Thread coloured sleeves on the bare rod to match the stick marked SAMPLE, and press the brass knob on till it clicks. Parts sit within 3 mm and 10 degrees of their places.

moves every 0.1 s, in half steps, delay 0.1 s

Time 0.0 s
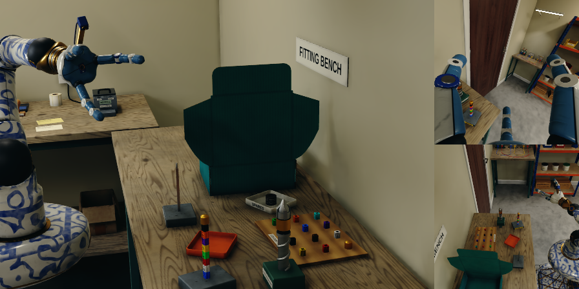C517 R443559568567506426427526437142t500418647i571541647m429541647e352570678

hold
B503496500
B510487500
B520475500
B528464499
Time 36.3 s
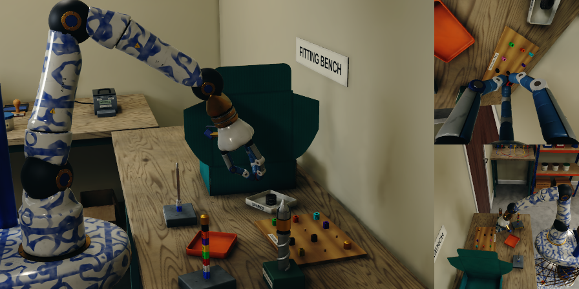C517 R514629623542590511588456520008t500492647i512506647m487507648e416535598

R411478558499504504500
R411482558499504504500
R412484561499502504500
R411486562498502506500
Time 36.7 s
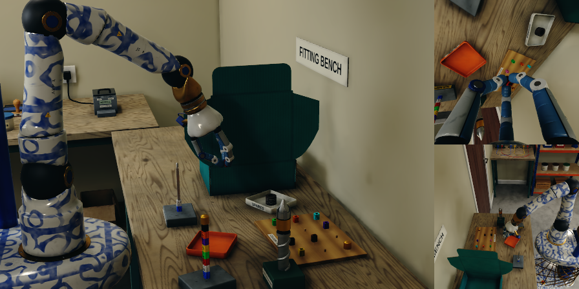C517 R495625635540591510589458518008t500492647i512506647m487507648e409533585

R409492561
R410496560
R418504555501500503500
R428510548
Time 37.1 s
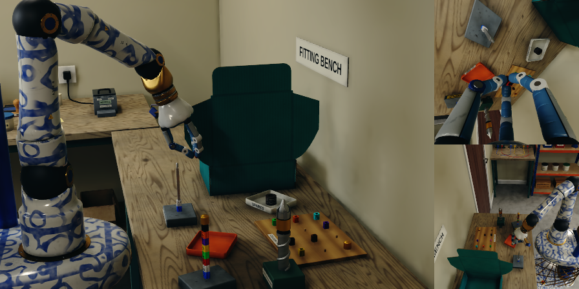C517 R476623647539592509590460518008t500492647i512506647m487507648e407533582

R450516534
R473516518
R490512508
hold
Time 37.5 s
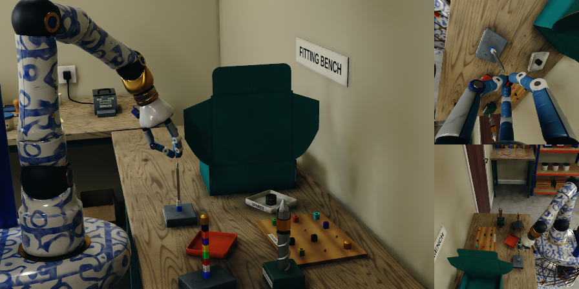C517 R467627653538592509590461518008t500492647i512506647m487507648e407533585

hold
hold
R500504500497504505500
R499512502495508507500
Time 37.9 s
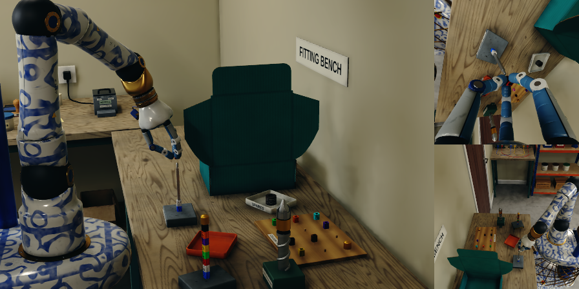C517 R467627653536593508591463517008t500492647i512506647m487507648e407533586

R499518502497506505500
R500518500
R501518498
R500520500
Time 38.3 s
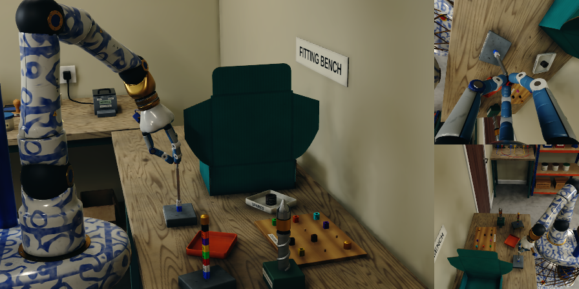C517 R467631654535594506592465515008t500492647i512506647m487507648e408533590

R500520500
R500524500
R500536500
R500550500
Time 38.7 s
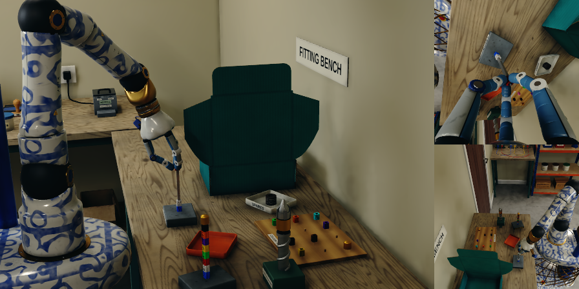C517 R467637654535594506592465515008t500492647i512506647m487507648e408533594

R500562500
R500568500
R500562500
R498550499
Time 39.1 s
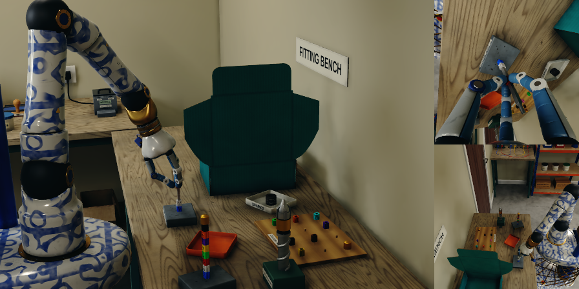C517 R467650654535594505592465515008t500492647i512506647m487506648e410535604

R498534499
R500522500
R500510500
hold
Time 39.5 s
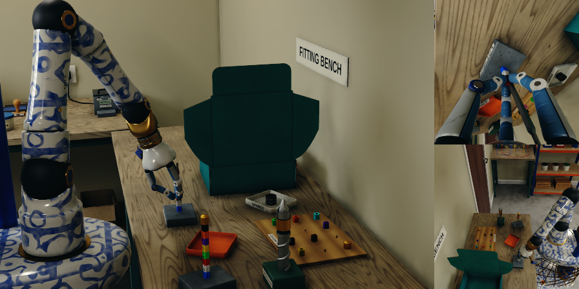C517 R467656654535594506592465515008t500492647i512506647m487507648e410536609

hold
Ri503501500m497502500
hold
Ri503502500
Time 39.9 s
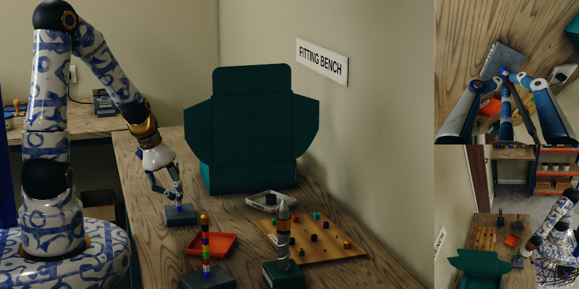C517 R467656654535594506592465515010t500492647i514507647m485508648e410536609

Ri502502500m497502500
Ri502502500
Ri502502500m498502500
Ri502502500m498502500
Ri502502499
Rm499501499
hold
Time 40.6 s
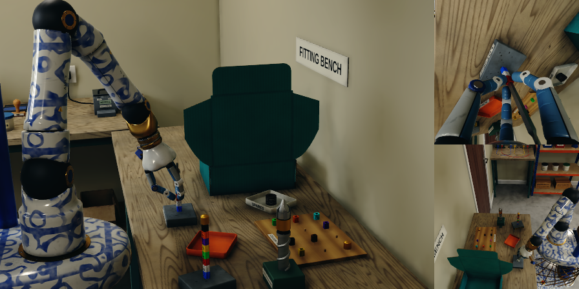C517 R467656654535594506592465515017t500492647i518510646m482511647e410536609

Rm500500499
hold
R498500499
R489496498
R476490496
R470480494
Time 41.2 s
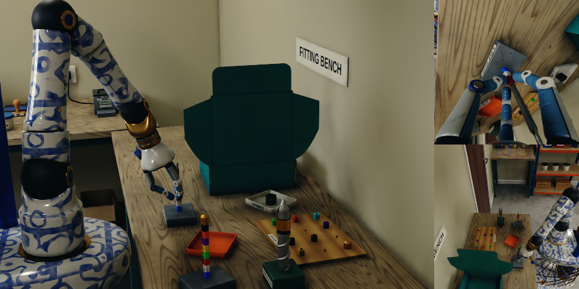C517 R465655653535594506592465515017t500492647i518511646m482511647e409536607

R471468492
R480444484
R493420475500498500500
R511412459
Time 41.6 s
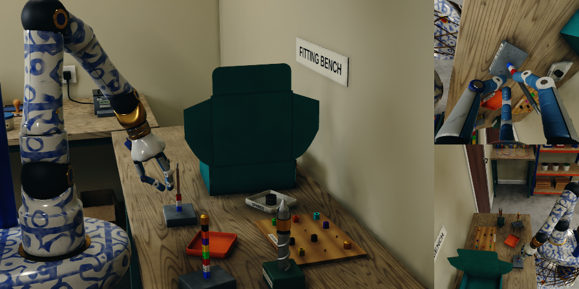C517 R460644650535594506592465516017t500492647i518511646m482511647e408533592

R531420444498496499500e502502395
R558448438
R581478439498496499500
R595506451498496499500
